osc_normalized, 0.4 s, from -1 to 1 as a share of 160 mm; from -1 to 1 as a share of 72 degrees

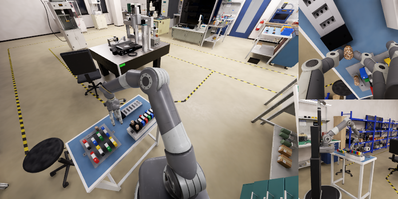R 568 349 108, 0 0 -100, -99 -13 0, 19, tips 0 -21 175, 30 97 176, 0 20 178, -30 98 175. Base. Camera 20 144 810, 69 -10 -72, -14 -99 0

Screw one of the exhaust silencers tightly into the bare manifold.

[0.074, -0.152, -0.097, -0.001, 0.002, 0.010, 0.95, 0.000, 0.000, 0.000, 0.000, -0.018, 0.004, 0.000, 0.000, 0.000, 0.000, -0.023, 0.013, 0.000, 0.000, 0.000]
